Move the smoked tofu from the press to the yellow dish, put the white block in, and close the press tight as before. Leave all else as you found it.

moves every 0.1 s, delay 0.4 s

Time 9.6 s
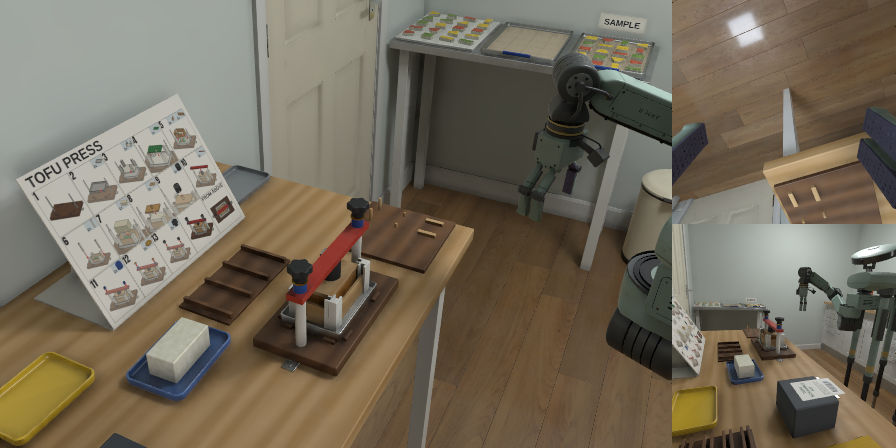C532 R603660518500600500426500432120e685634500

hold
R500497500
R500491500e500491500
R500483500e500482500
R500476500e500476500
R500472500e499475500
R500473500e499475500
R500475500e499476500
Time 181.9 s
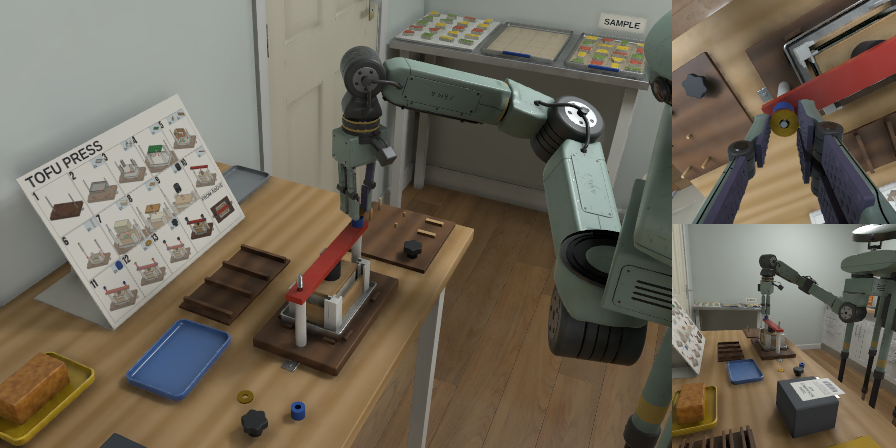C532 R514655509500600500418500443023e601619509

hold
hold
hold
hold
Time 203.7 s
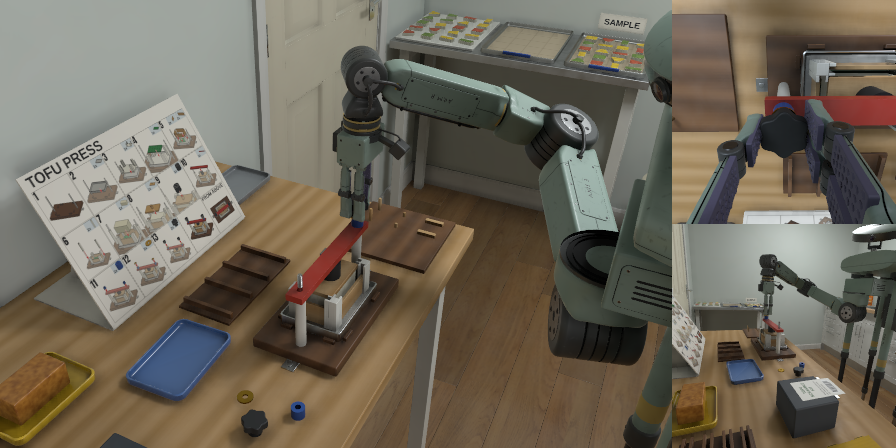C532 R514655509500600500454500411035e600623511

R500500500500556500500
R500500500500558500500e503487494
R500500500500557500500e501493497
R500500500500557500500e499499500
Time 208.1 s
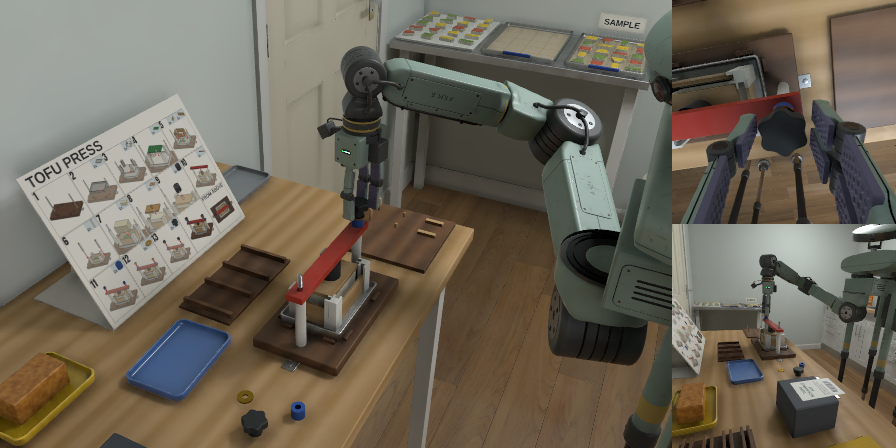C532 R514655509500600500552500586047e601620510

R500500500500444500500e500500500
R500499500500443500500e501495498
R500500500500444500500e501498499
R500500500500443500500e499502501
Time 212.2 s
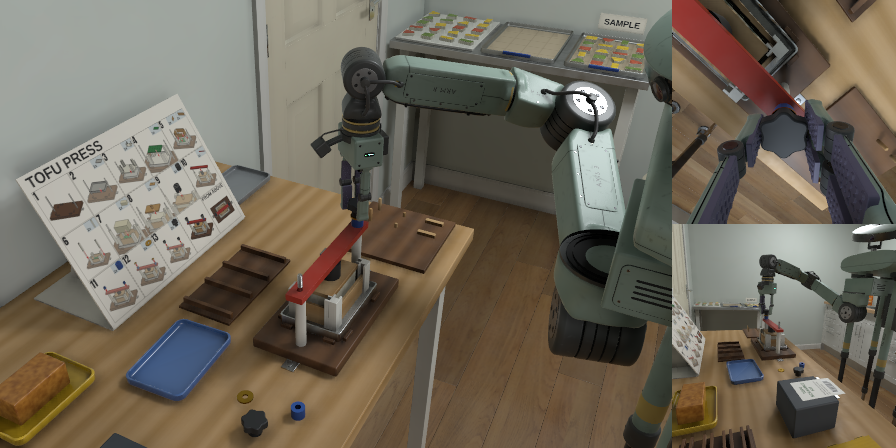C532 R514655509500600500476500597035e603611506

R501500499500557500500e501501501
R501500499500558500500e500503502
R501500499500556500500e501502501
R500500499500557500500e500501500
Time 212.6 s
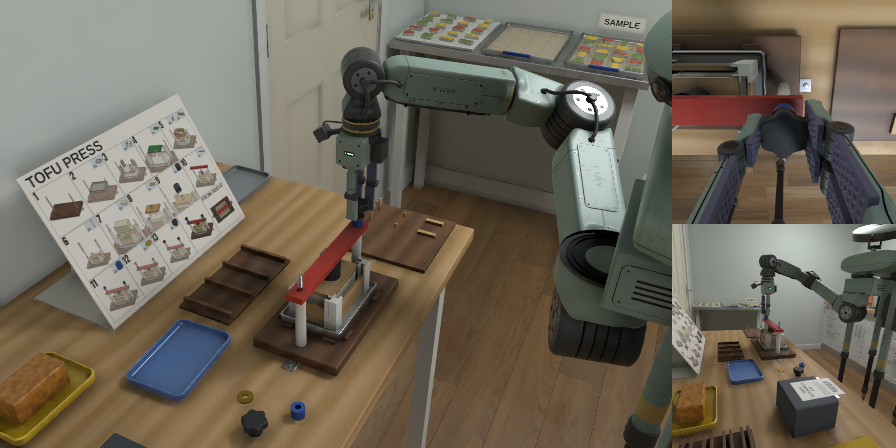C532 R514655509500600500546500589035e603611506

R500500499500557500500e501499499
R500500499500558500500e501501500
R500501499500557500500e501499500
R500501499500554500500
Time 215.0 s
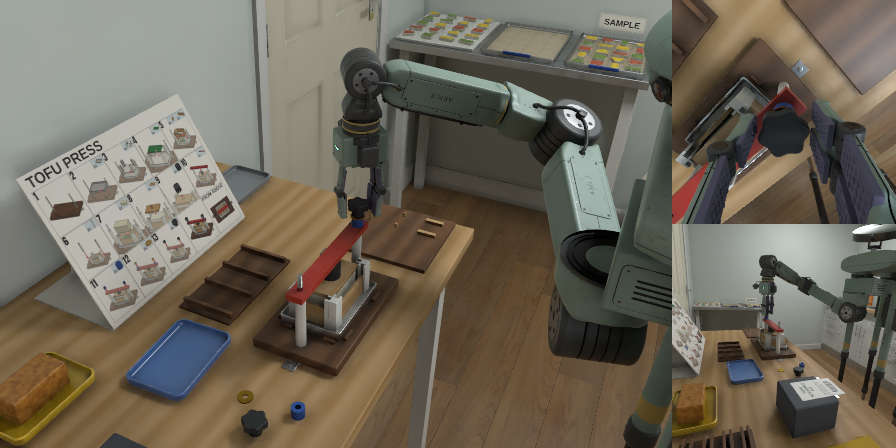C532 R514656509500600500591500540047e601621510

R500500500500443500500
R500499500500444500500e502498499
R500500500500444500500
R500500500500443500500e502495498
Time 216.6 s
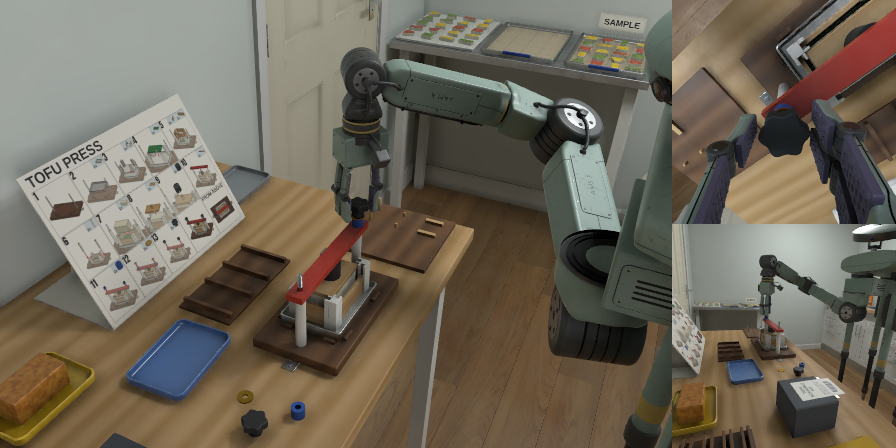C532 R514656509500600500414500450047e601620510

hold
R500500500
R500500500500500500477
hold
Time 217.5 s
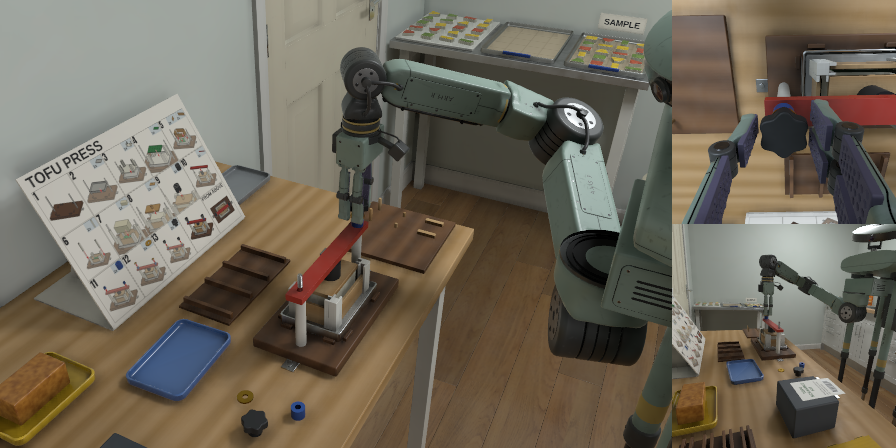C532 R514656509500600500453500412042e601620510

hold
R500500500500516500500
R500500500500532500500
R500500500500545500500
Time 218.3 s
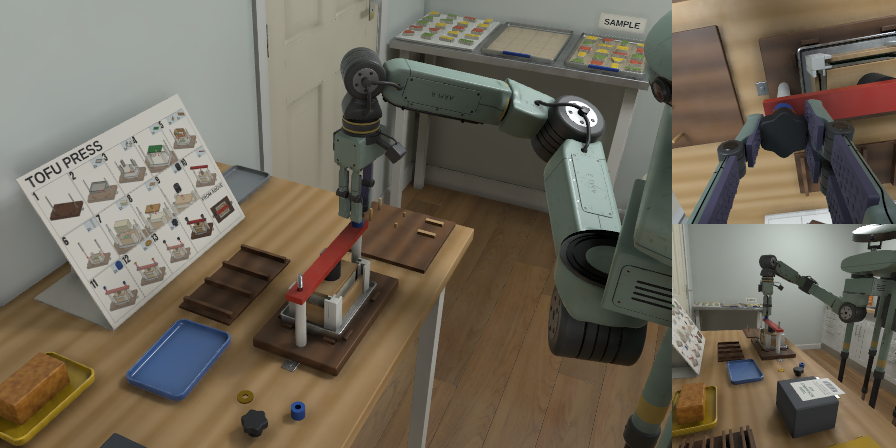C532 R514656509500600500435500424035e601618509

R500500500500555500500e501500500
R500501500500556500500e500498499
R500501500500556500500e499503501
R500501500500556500500e500498499
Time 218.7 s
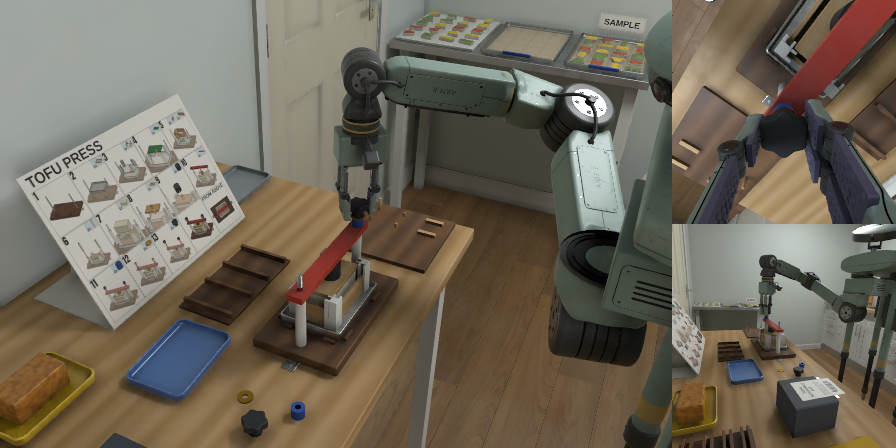C532 R514656509500600500401500490035e603612506

R500501500500557500500e500502501
R500501500500556500500e500498499
R500501500500556500500e500502501
R500501500500557500500e501498499
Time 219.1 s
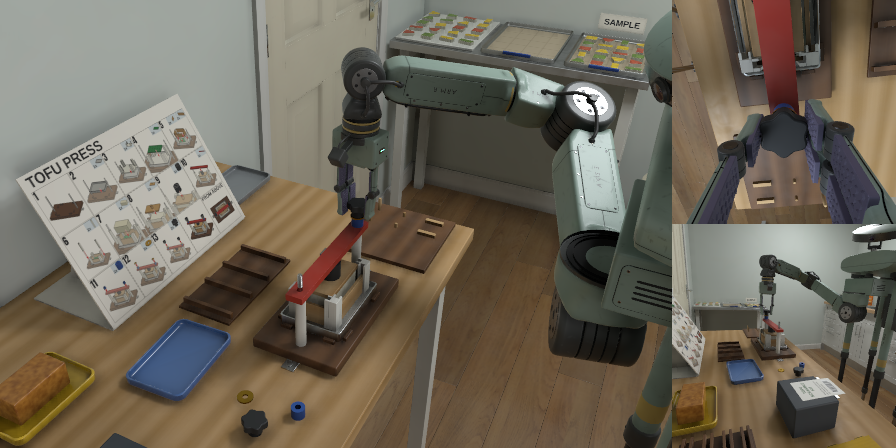C532 R514656509500600500417500555035e603612506

R500501500500556500500e501502501
R500501500500556500500e500498499
R500501500500557500500e500504502
R500501500500557500500
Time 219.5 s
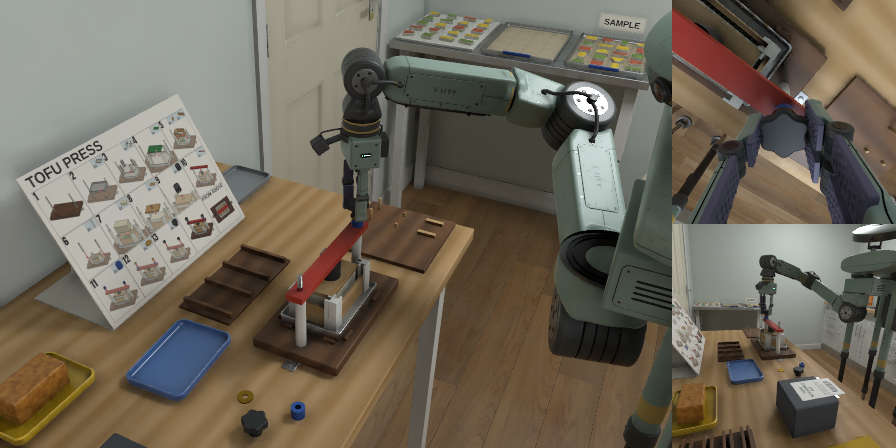C532 R514656509500600500491500600035e603612506

R500501500500555500500e500503501
R500501500500545500500e500503501
R500501500500535500500
R500501500500530500500e501497499
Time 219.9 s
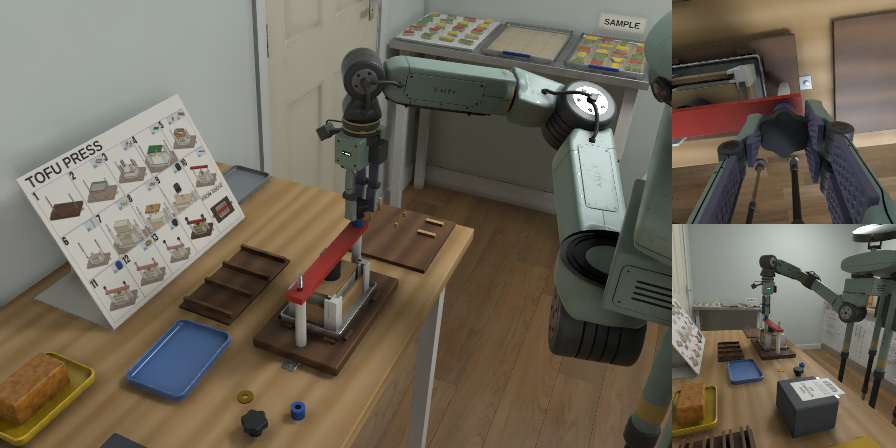C532 R514656509500600500565500576035e603611506

R500501500500529500500e500505503
R500500500500529500500
R500500500500527500500
R500500500500518500500
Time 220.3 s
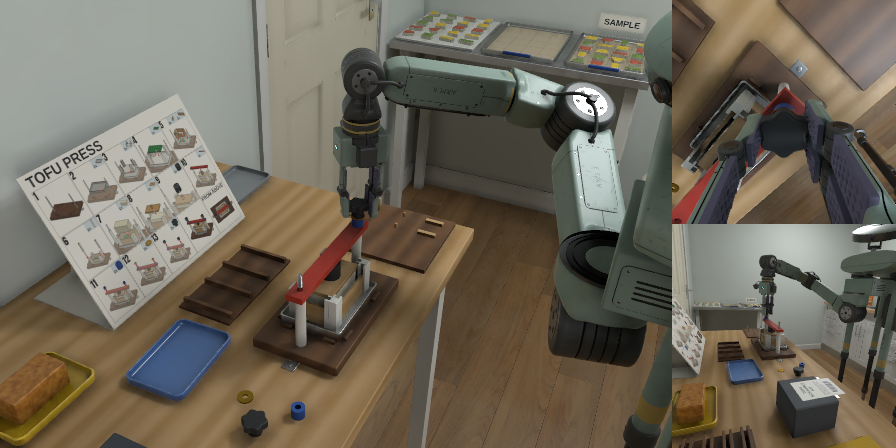C532 R514656509500600500598500521035e603611505

hold
R500500500500503500500
hold
R500500500500502500515
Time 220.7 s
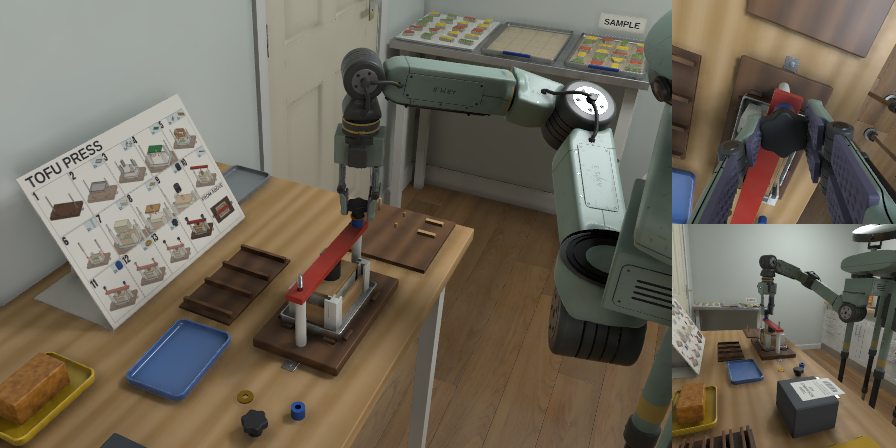C532 R514656509500600500598500482035e603611505

hold
R500500500500502500500
hold
hold
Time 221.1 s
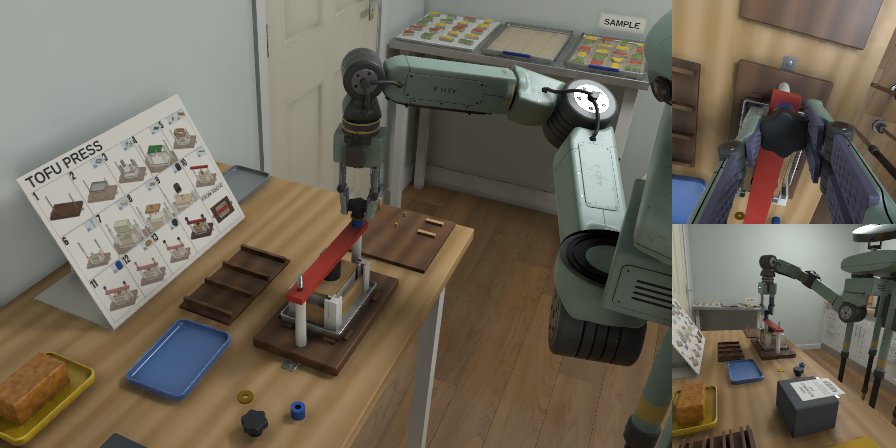C532 R514656509500600500597500477035e603610505

hold
R500499500
R500491500
R500482499
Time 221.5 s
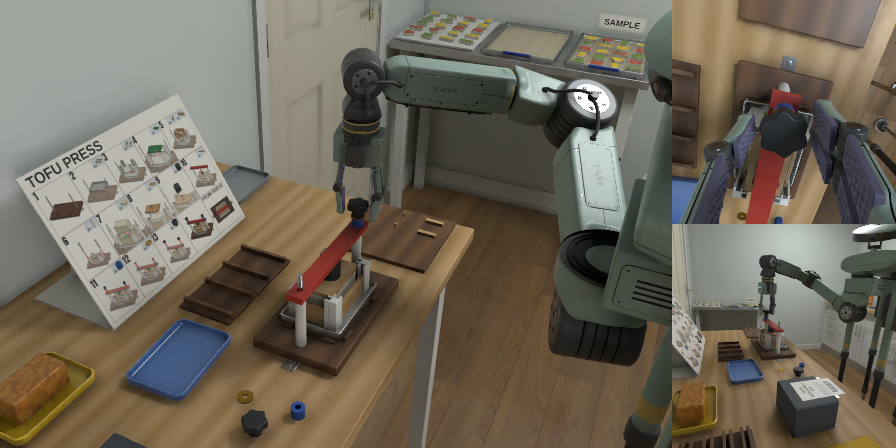C532 R514656509500600500597500475050e603610505

R499476496500498500500e495495498
R497477491500496500486e492500501
R493481478500493500500e489499500
R490486465500490500500e487495498
R487490452500487500500
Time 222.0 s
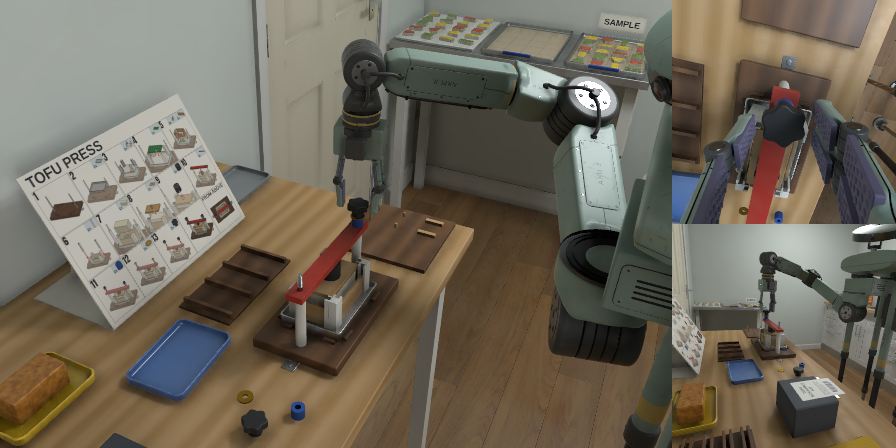C532 R514651509500600500597500475050e603608504

R485495448500486500500
R484501446500486500500e473503502
R485505446499486500500e467511505
R485508445499486500500e465510503
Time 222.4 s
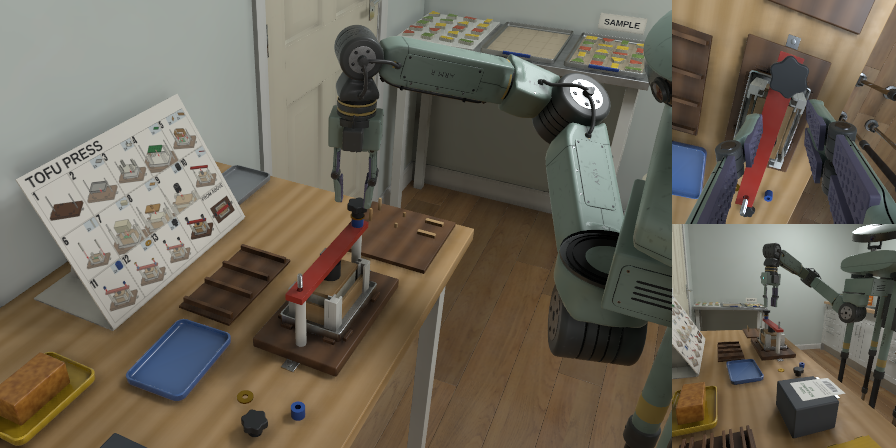C532 R511643498500600500599500487036e599607504

R484511445499486500500
R485514446500486500500
R485518448500486500500
R485522449499485500500e462506493
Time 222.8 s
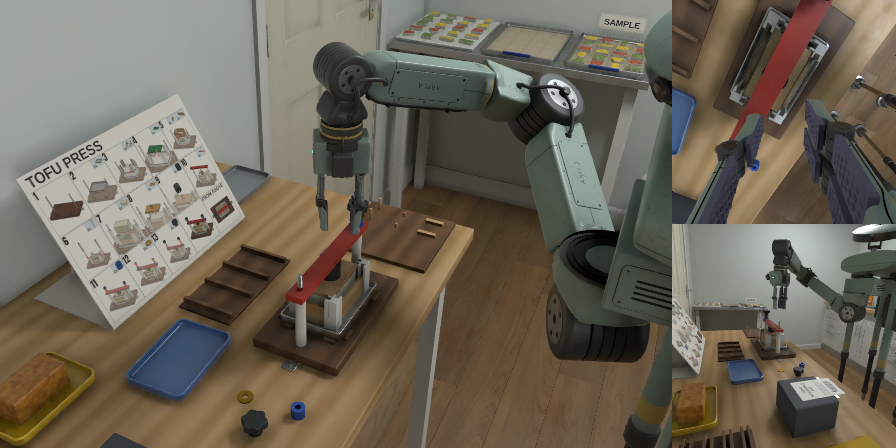C532 R504644476500600500600500507036e588607504

R486526452499486500500e456521497
R487531454499486500500e456525496
R488536457499486500500e460521493
R490541462500485500500e466518492
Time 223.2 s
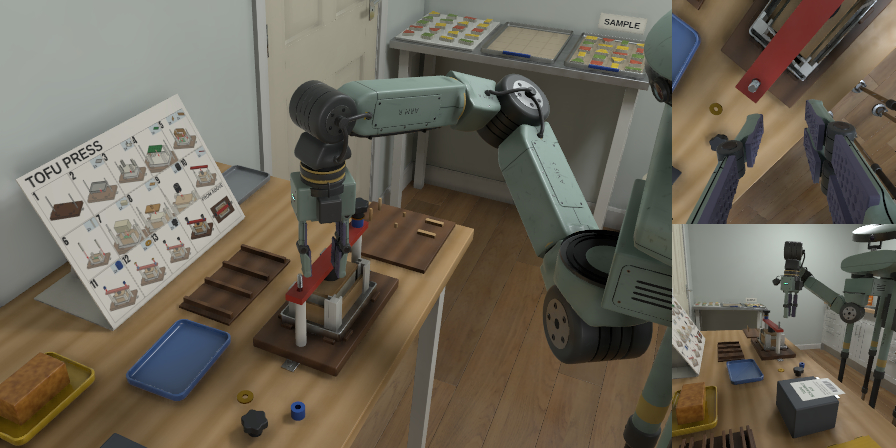C532 R498650454500600501596500527036e574607502

R491544469500486501500e472520494
R493547477499486501500
R495545485499488501500
R498536492499491500500
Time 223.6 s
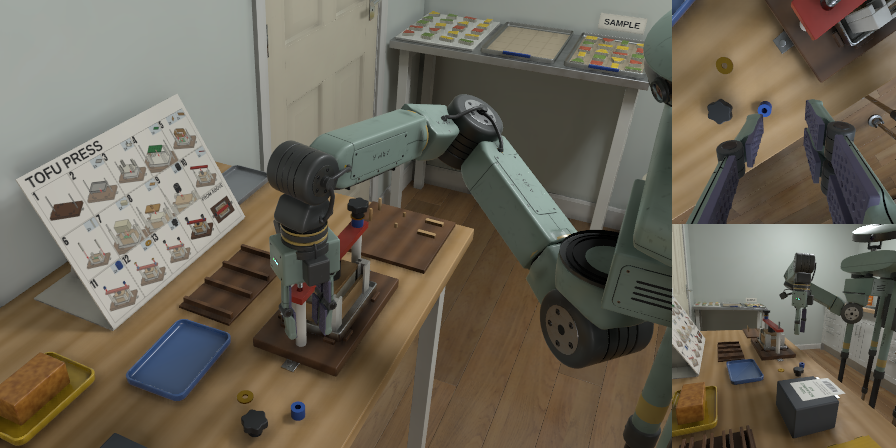C532 R492664435501600500589499546036e556615500

R499524497500494500500
R500511500
R500504501500499501500
hold
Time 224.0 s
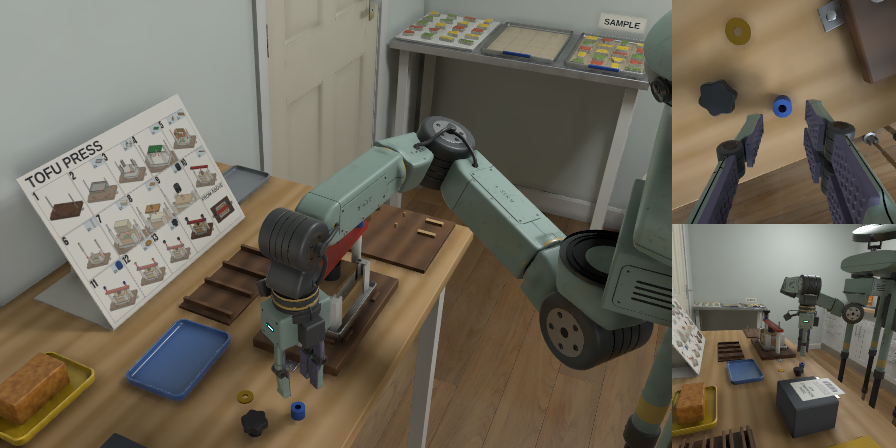C532 R490683427500600500579500562036e546624498

R500500500
R500501500
R500507500
R500514500
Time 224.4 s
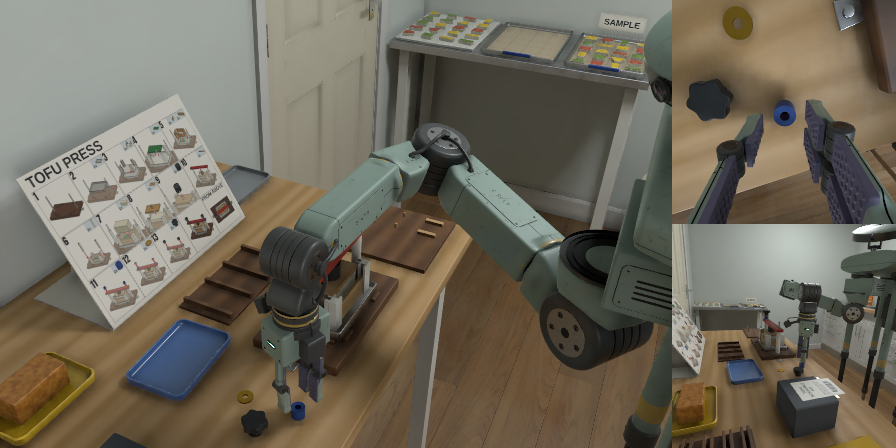C532 R490687426500600500576500565036e545627498

R500516500
R500514500
R500510500
R500506500
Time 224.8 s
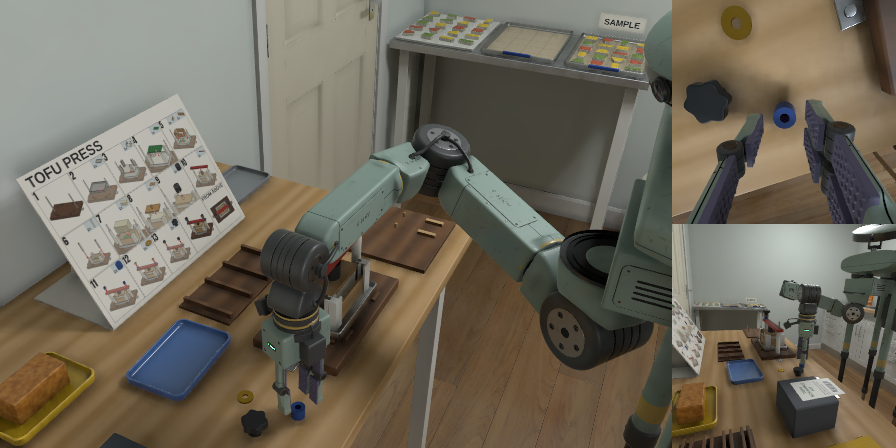C532 R490689426500600500576500565036e545627498

R500503500
hold
hold
R500500500500500500474
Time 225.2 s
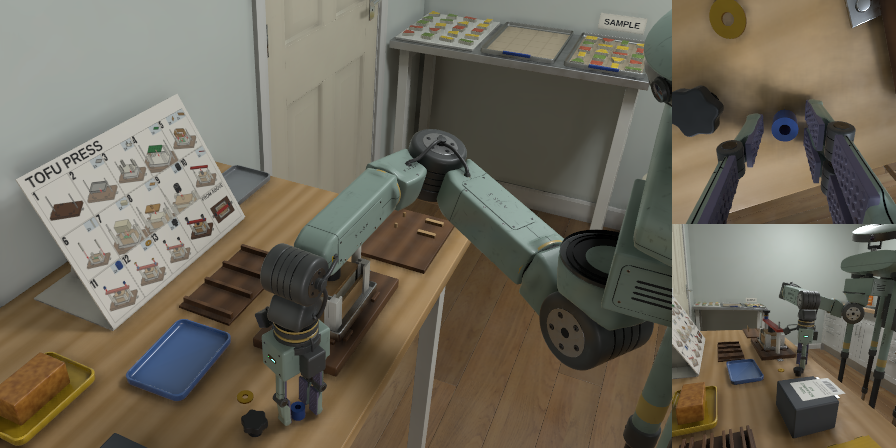C532 R490694426500600500576500565036e544630499

hold
hold
hold
hold
hold
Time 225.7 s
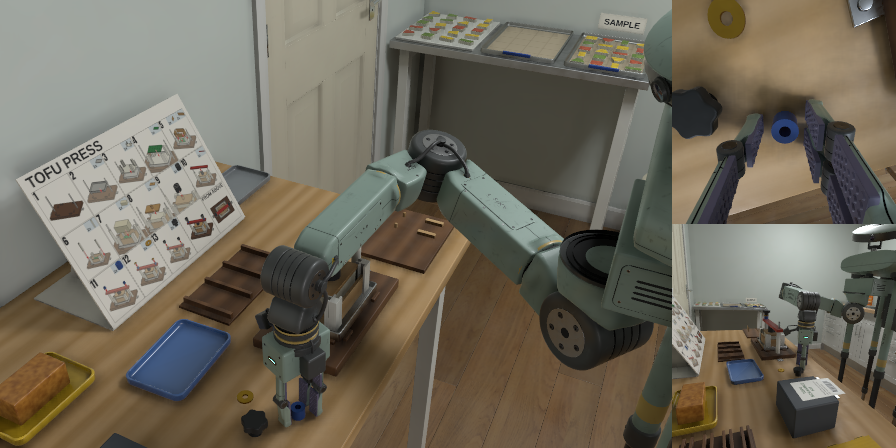C532 R490695426500600500576500565035e544630499

hold
hold
hold
hold
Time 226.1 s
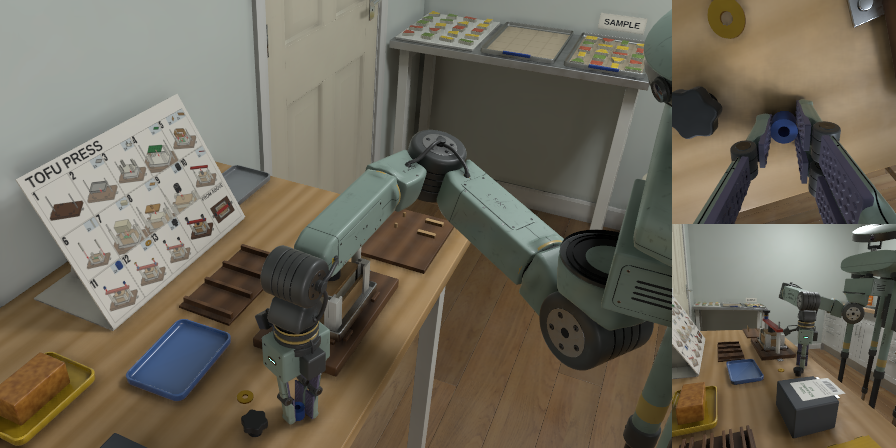C532 R490695426500600500576500565020e544630499

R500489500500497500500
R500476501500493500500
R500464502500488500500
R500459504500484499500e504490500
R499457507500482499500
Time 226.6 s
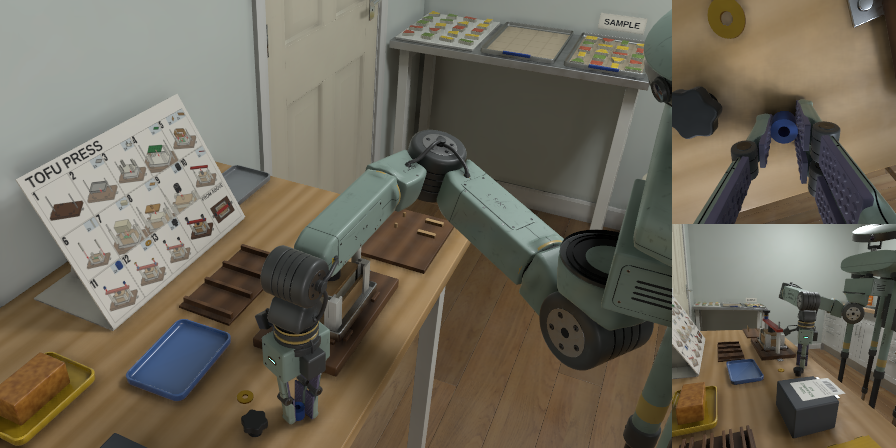C532 R490695426500600500576500565019e544630499

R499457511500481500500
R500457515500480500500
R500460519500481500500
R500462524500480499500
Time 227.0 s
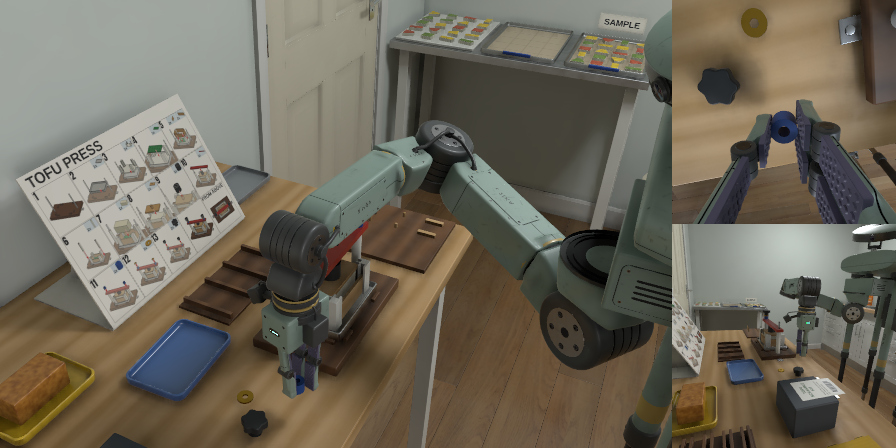C532 R490679428500600500563500578020e546626498

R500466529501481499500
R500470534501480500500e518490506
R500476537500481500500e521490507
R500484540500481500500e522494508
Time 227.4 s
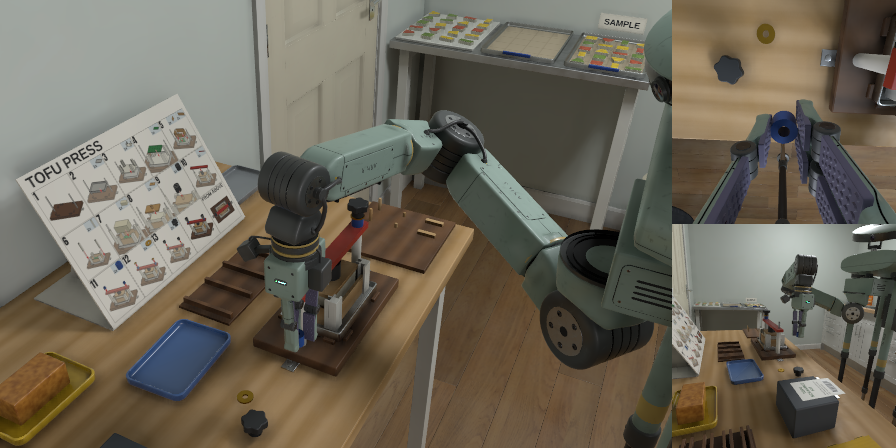C532 R490662434500600499539501592020e549622499

R499491541500482500500e522494507
R499500534501485500500e518497506
R500508524501488500500
R500512511
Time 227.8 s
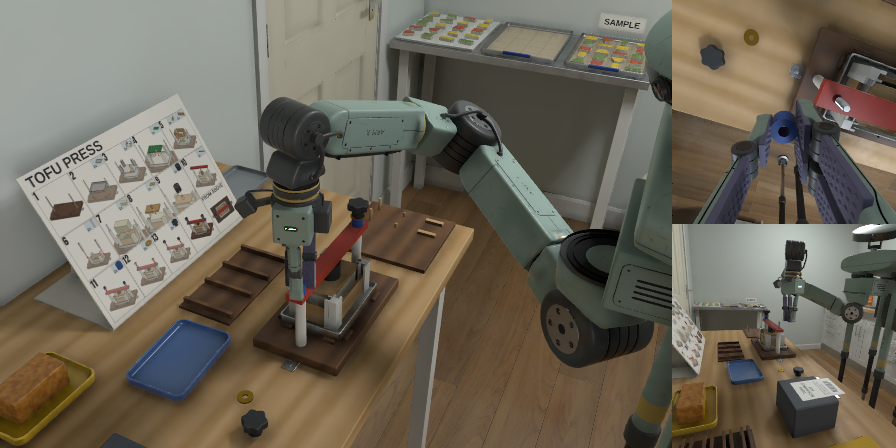C532 R490650448500600499512501599019e556618501

R500512504500497500500
R499509500
R500507500
R500504500
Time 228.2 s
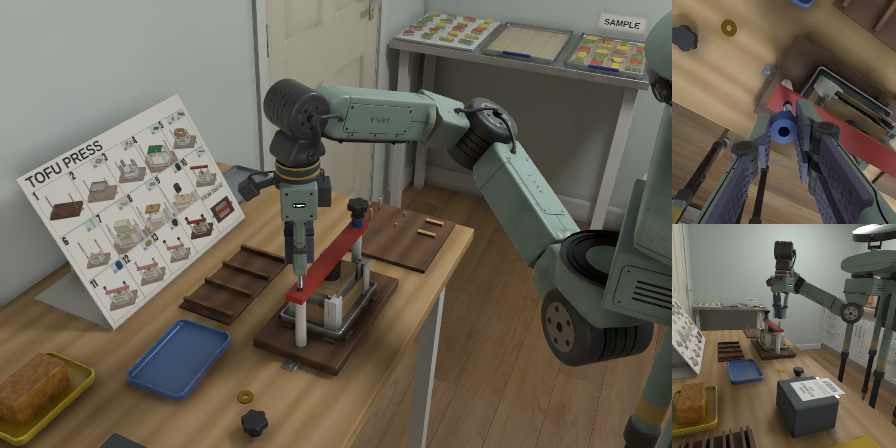C532 R490651461500600500492500600019e563618504

hold
hold
hold
R500507499
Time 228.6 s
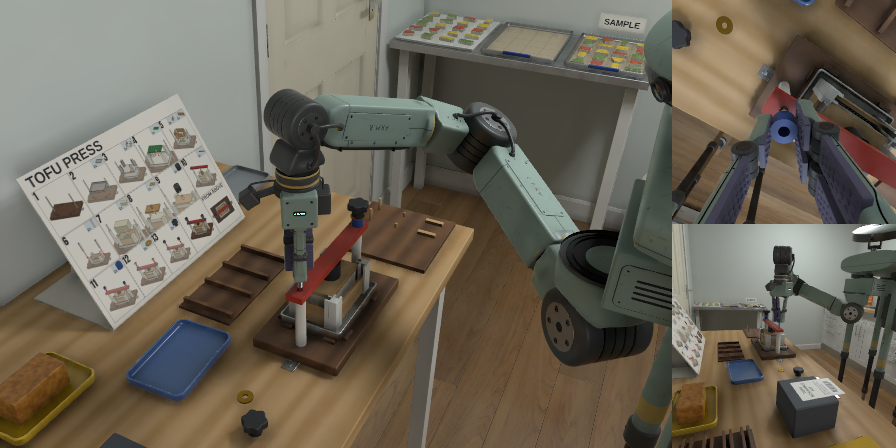C532 R490655461500600500491500600019e564621505

R500513499
R500515500e503503502
R500511500e504497500
R500507500e505493499
R500506500e504493499
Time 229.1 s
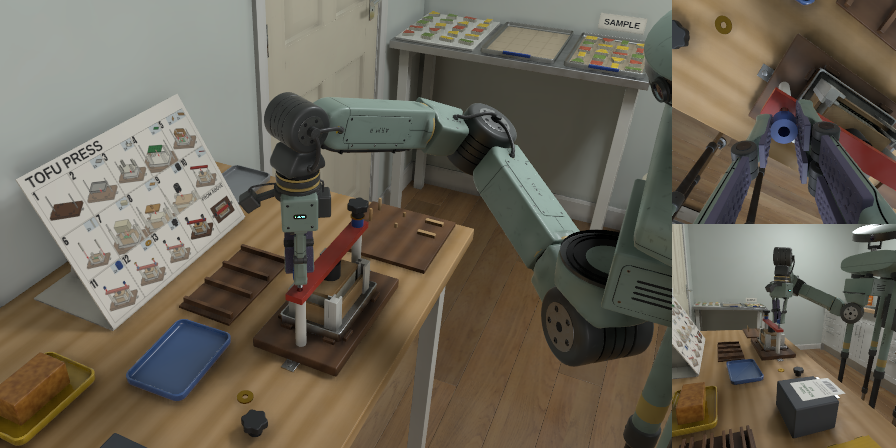C532 R490657461500600500491500600019e564621506

Re504495500
hold
R500501500
hold
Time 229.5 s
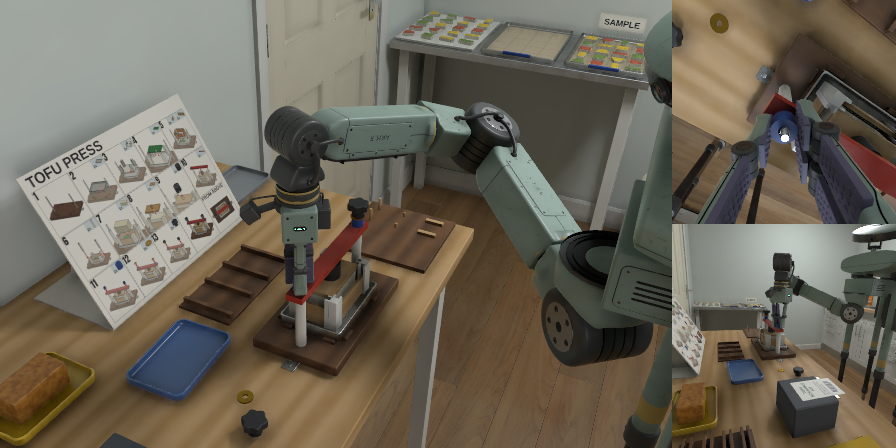C532 R490661461500600500491500600019e565621506

R500501500500500500512
hold
hold
hold
hold
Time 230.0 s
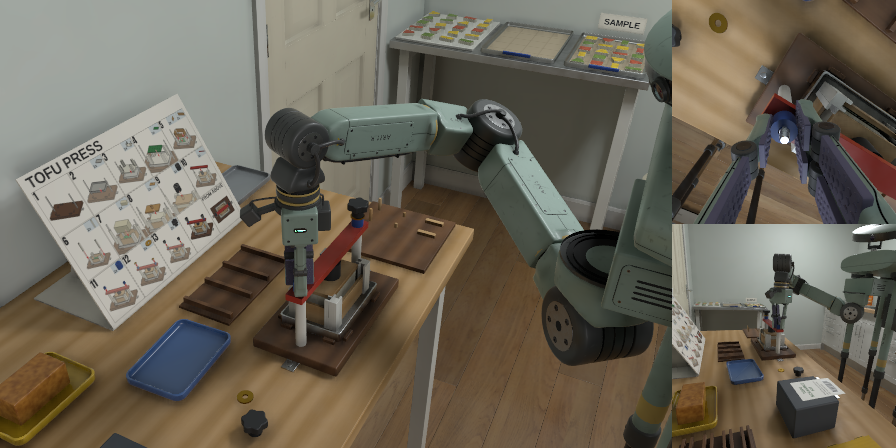C532 R490661461500600500491500600019e566620506

hold
R500491500
R500482500
R500477499
R498477498500498500508
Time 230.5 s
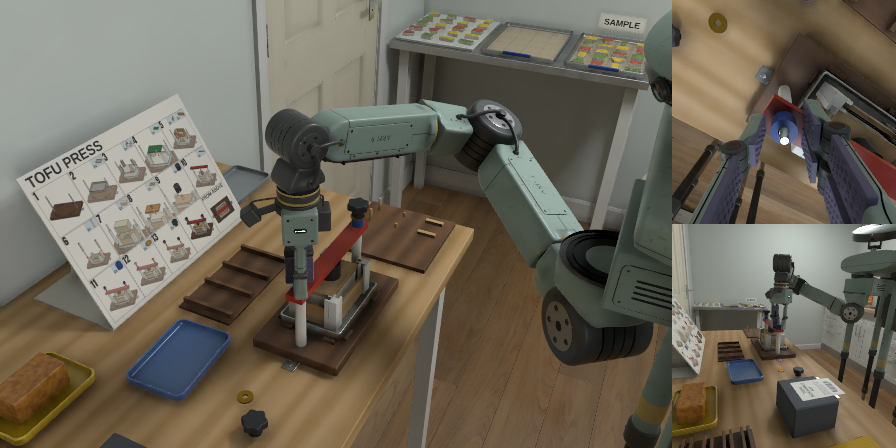C532 R490662461500600500491500600032e566620506

R493482491500493500500
R486487483500488500500
R480497475500485500500
R477507471500483500500
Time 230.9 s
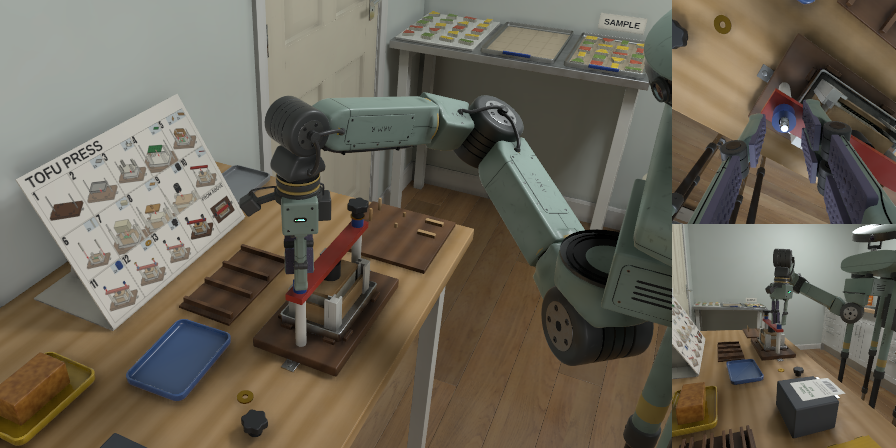C532 R490656461500600500491500600032e566617505

R477516471500482500500
R479521473500482500500
R481526476500481501500
R483530478500481501500
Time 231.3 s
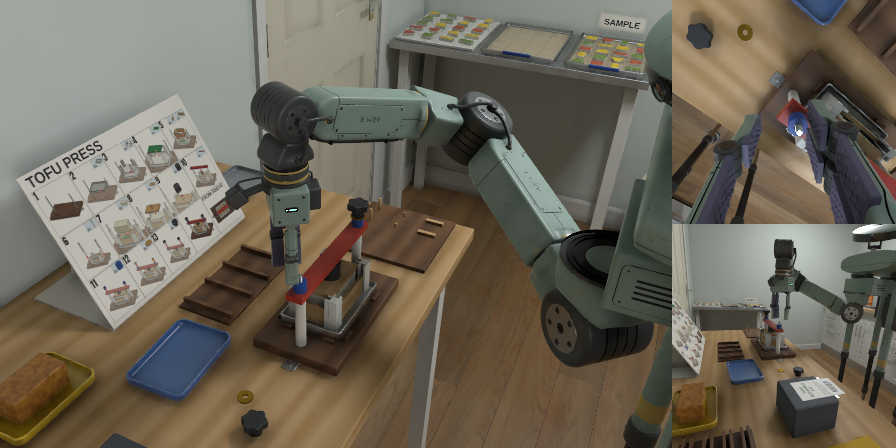C532 R485650455500600500476500597040e558615501

R486534482500482501500
R488536485500482500500
R491538489500482500500
R493538491500482501500
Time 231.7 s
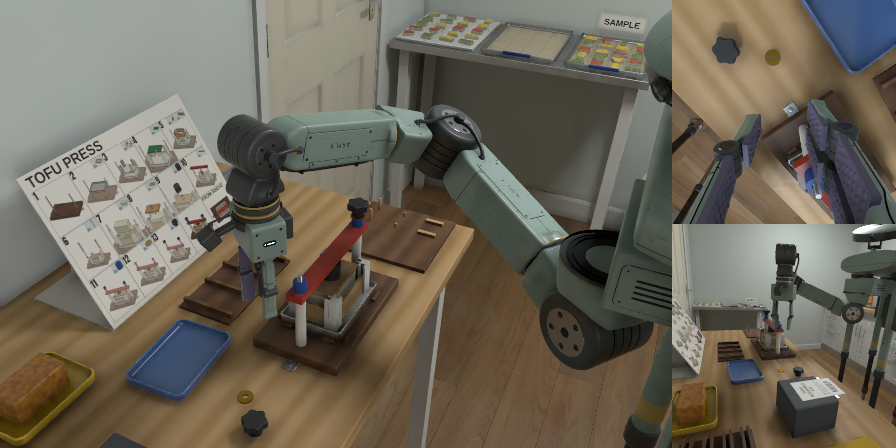C532 R476658444501600500452500588040e546619496

R495539494500482501500
R497537495500483500500
R498530498500486500500
R499521499499490500500
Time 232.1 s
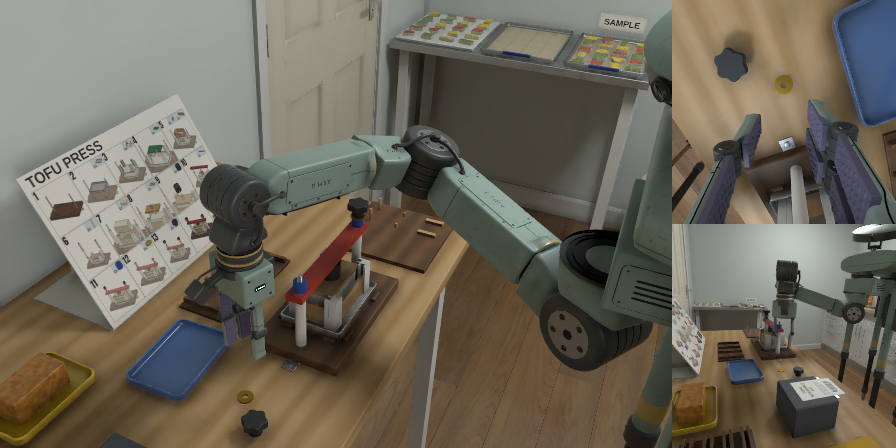C532 R471673437501600500431500572040e539627494

R500510500
hold
hold
hold
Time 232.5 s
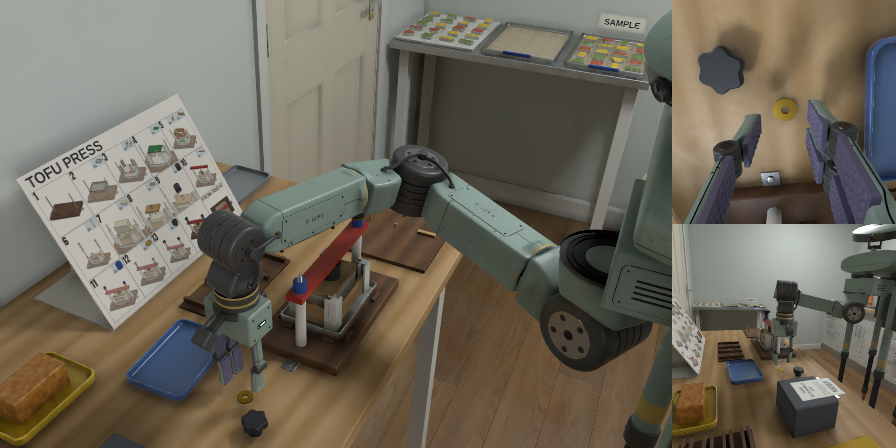C532 R469688435500600501416500554040e536635494

R500507500500500501500
R500514501
R501514501
R500509500
hold
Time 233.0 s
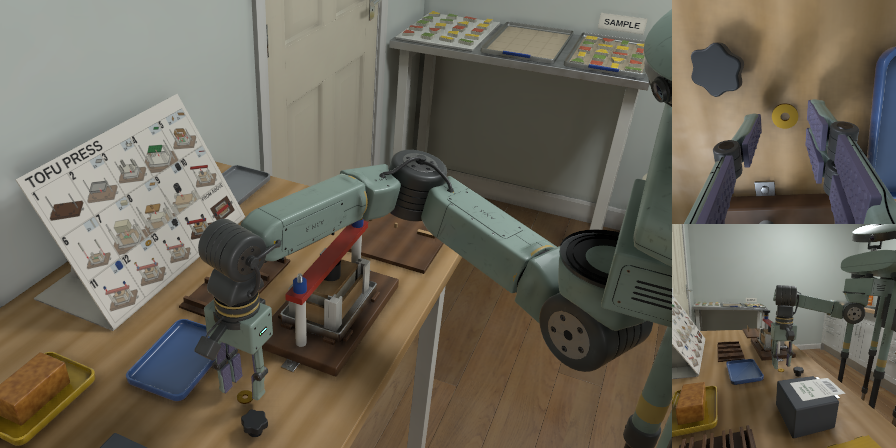C532 R469690435500600500414500550040e536637495

hold
hold
R500502500500500500473
hold
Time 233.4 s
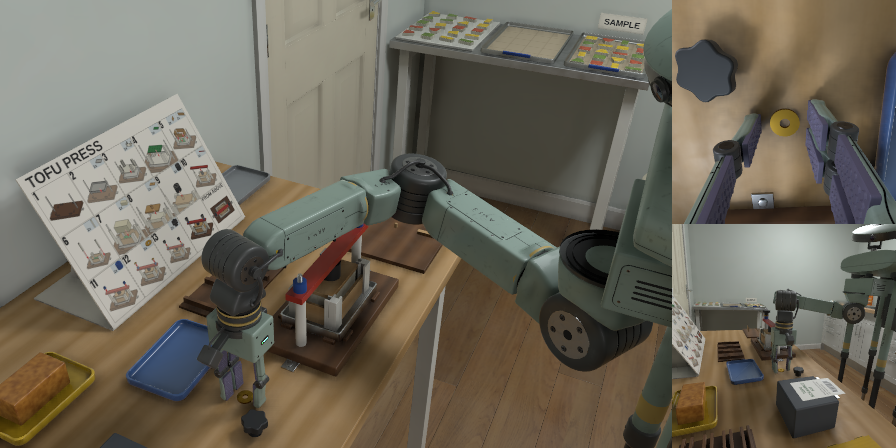C532 R469695435500600500414500550040e537639495

hold
hold
hold
hold
hold
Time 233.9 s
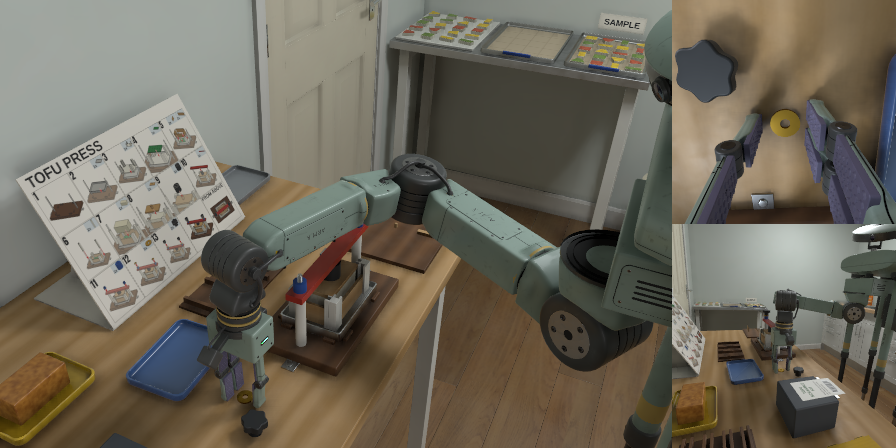C532 R469695435500600500413500550035e537639495

hold
hold
hold
R500490500500497500500
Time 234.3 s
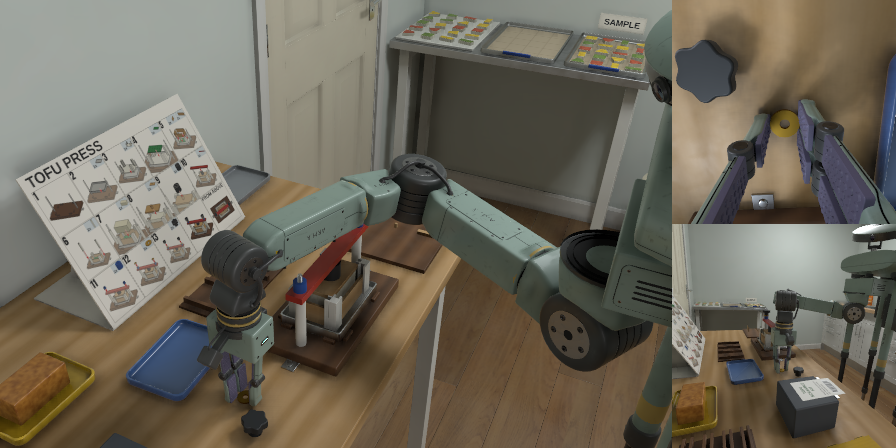C532 R469695435500600500413500550023e537639495

R500478500500493500500
R501464501500488500500e501486498
R502458503500483500500e501486498
R504456506501481500500e504482499
R506456508500481500500e510469499
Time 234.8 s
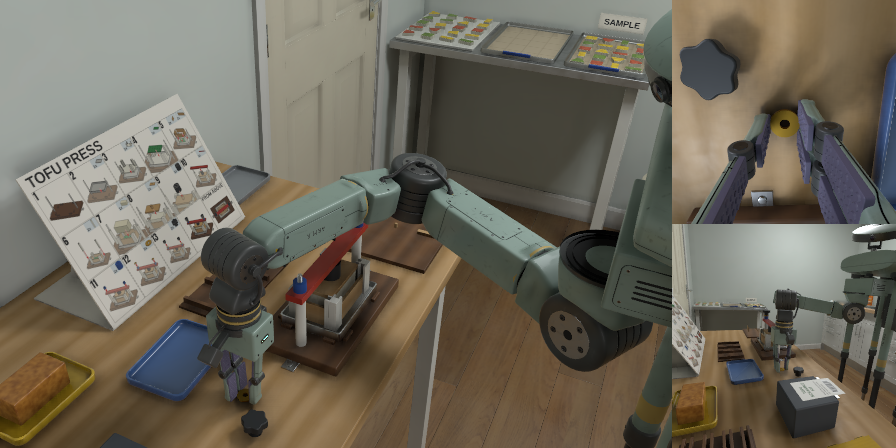C532 R469693435500600500412500548023e537639495

R508458510500481500500e513468500
R511459513500481499500
R514461518500480499500
R517464522500481500500
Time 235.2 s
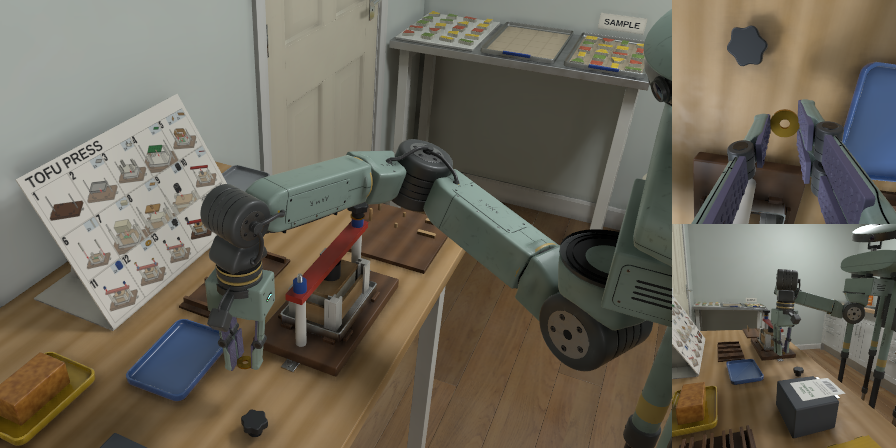C532 R470676437499600500403499525023e538632495

R520469526500481500500e523490511
R523475528501481499500e530484511
R524482532501480499500e532489513
R524491531500482500500e530500515
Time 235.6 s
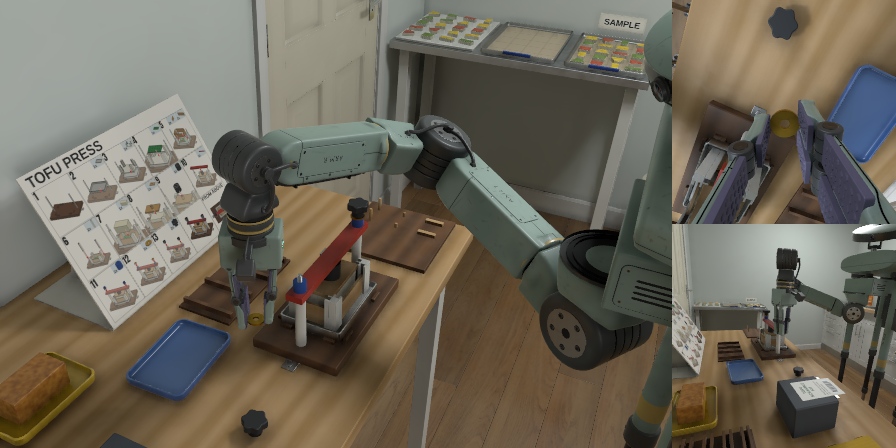C532 R475659443500600500400500498023e544622496

R521501527500484500500e529503514
R514509518500489499500e523498508
R507512509500493499500e514498504
R502512503
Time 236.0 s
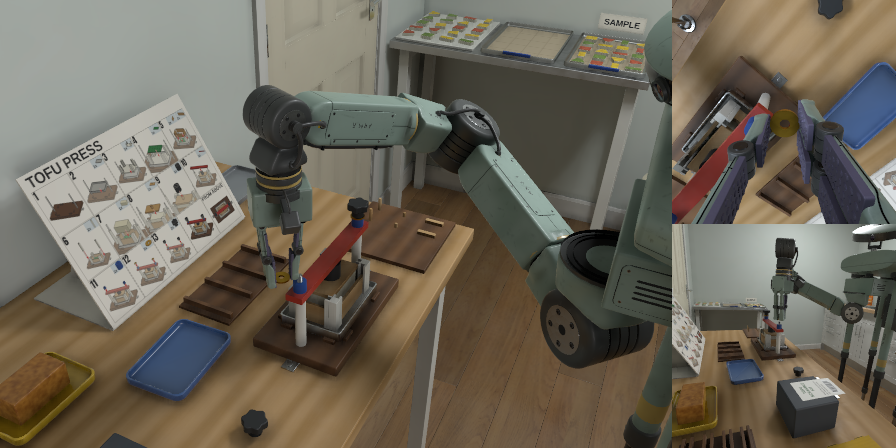C532 R485649455499600500404499471023e555618501

R500510500
R500507500
hold
hold
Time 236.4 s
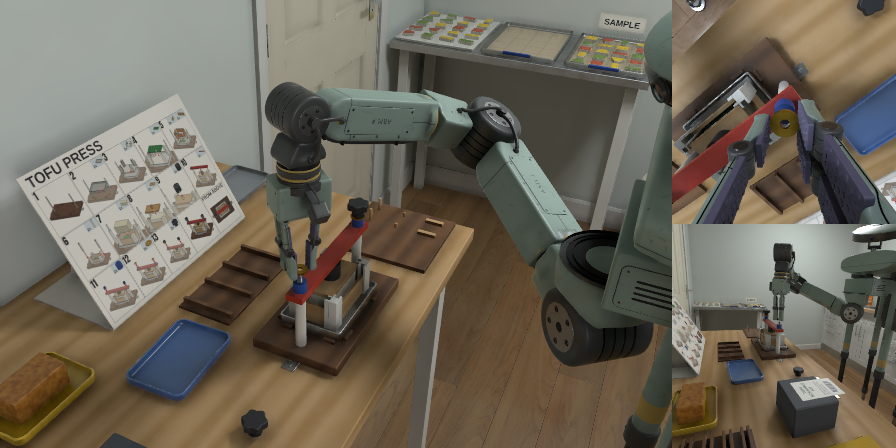C532 R490653461500600500410500457023e565618505

hold
R500504500
R500507501
R500507501
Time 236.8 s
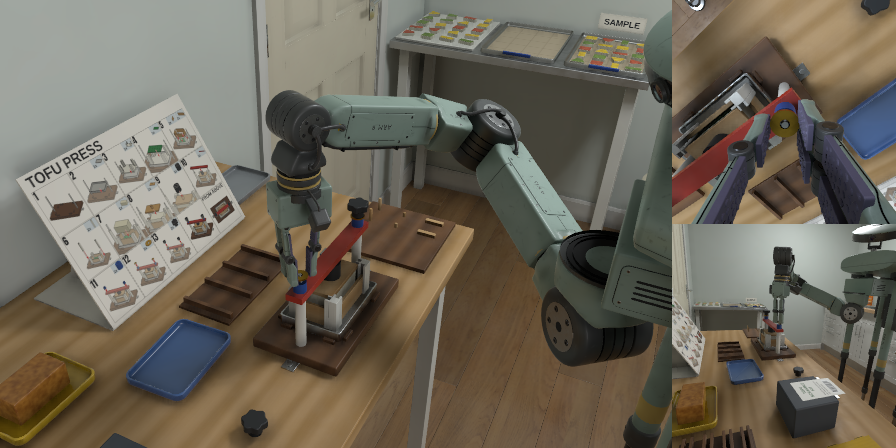C532 R490655461500600500409500457023e565619505

R500504500500500500512
hold
hold
hold
hold
